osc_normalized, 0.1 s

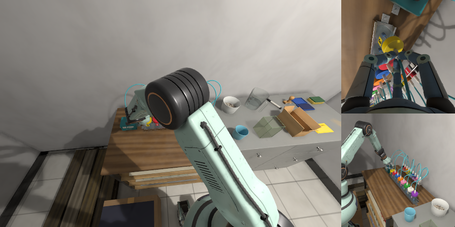R 549 311 930, 57 -8 -82, 81 -13 57, 7, tips 0 -15 146, 10 2 143, -9 2 142. Base. Head -6 50. Camera 47 202 1552, 64 -7 -77, -11 -99 0

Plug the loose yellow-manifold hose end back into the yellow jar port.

[0.000, 0.000, 0.000, 0.000, 0.000, 0.000, 0.82, 0.000, 0.000, 0.000, -0.009, 0.010, -0.009, 0.009, 0.003, -0.008, 0.000, 0.000, 0.000, 0.000, 0.000]
